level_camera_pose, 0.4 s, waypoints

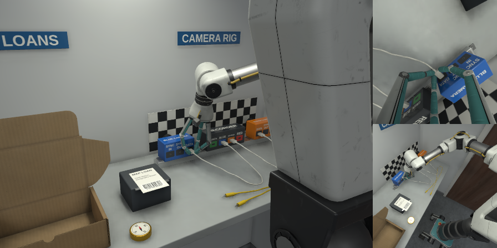R 33 424 919, -12 97 22, -71 -24 67, 10, tips 0 -7 199, 19 7 200, -8 2 200. Base. Camera 481, 0 33 94, 100 -1 0
R508606480488597522429476567010t500500500i500500500m500500500 B500500500

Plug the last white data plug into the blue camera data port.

R508606480487596523429475566012t500519493i485507498m510508498
